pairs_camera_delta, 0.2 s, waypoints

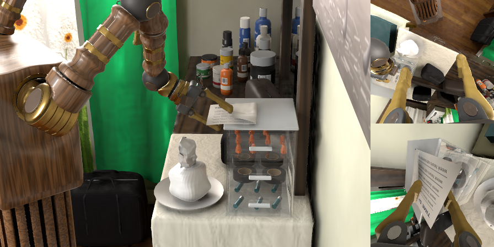R 100 -19 1687, 86 50 12, -50 76 43, 46. L -109 -224 1777, 3 90 43, -55 -35 76, 100. Camera 1223, -3 -90 -43

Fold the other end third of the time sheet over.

R: position x=+2 y=+1 z=-1 rotation rx=+0.1 ry=+0.0 rz=+0.3 | L: position x=+0 y=+0 z=+1 rotation rx=-0.1 ry=+0.0 rz=-0.1
